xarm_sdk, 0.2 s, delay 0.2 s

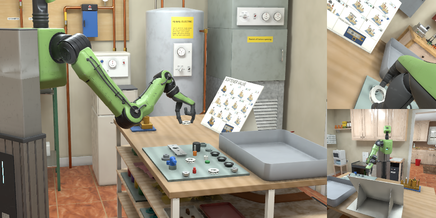R 535 -396 946, 0 -5 -100, 67 -74 3, 22, tips 15 21 124, 15 71 125, 7 44 66, -10 41 59. Base. Camera -1286 -1557 1401, 80 57 -18, 58 -82 0
arm.set_servo_cartesian([535.1, -396.3, 945.9, 178.1, 2.1, 42.3])
arm.set_gripper_position(194)
arm.move_thumb(14.8, 20.6, 124.4)
arm.move_index(14.8, 70.8, 125.4)
arm.move_middle(6.7, 44.3, 66.4)
arm.move_ring(-10.0, 41.4, 59.4)
base.move(0.0, 0.0, 0.0)

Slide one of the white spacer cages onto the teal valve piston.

arm.set_servo_cartesian([535.4, -395.2, 945.7, 178.1, 2.1, 42.3])
arm.set_gripper_position(62)
arm.move_thumb(15.0, 27.2, 123.4)
arm.move_index(15.0, 64.9, 124.2)
arm.move_middle(6.8, 44.3, 66.4)
arm.move_ring(-10.0, 41.5, 59.3)
base.move(0.0, 0.0, 12.8)
